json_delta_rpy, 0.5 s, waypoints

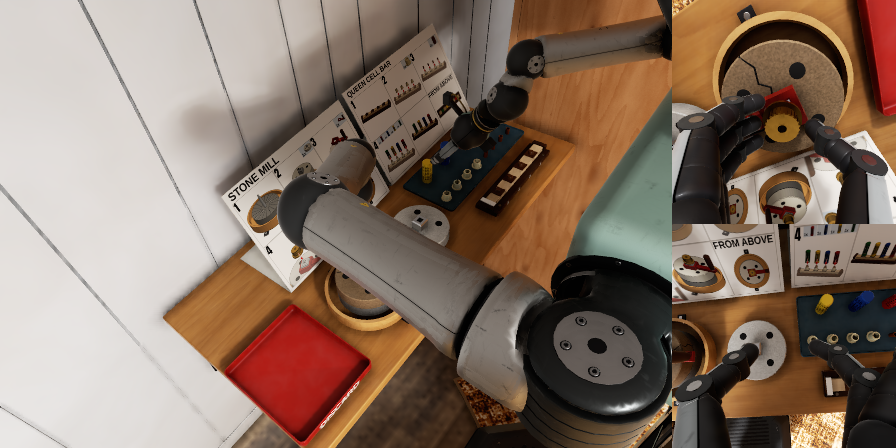R 548 -309 240, 58 -1 -82, -2 -100 0, 49, tips 0 -34 145, 23 103 129, 0 32 147, -23 103 129. L 562 -6 130, 0 0 -100, 51 86 0, 42, tips 0 29 145, 23 -27 147, 0 -30 146, -23 -28 147. Base. Camera 72 479 1038, 50 -44 -74, -75 -65 -13

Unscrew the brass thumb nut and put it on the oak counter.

{"right": {"position": {"x": -0.1, "y": 0.0, "z": -0.5}, "thumb": {"thumb_x": 0.0, "thumb_y": 0.1, "thumb_z": 0.1}, "index": {"index_x": 0.0, "index_y": -0.3, "index_z": -0.2}, "middle": {"middle_x": 0.0, "middle_y": -0.2, "middle_z": -0.4}, "ring": {"ring_x": 0.0, "ring_y": -0.3, "ring_z": -0.2}}, "left": {"position": {"x": 0.8, "y": -1.2, "z": 0.5}, "rotation": {"roll": 0.0, "pitch": -0.2, "yaw": -62.7}, "grip": 0.31, "index": {"index_x": 0.0, "index_y": 0.1, "index_z": -0.2}, "middle": {"middle_x": 0.0, "middle_y": 2.1, "middle_z": 0.1}, "ring": {"ring_x": 0.0, "ring_y": -0.7, "ring_z": -0.3}}, "base": {"forward": 0.0, "left": -0.1, "turn_left": 0.0}}
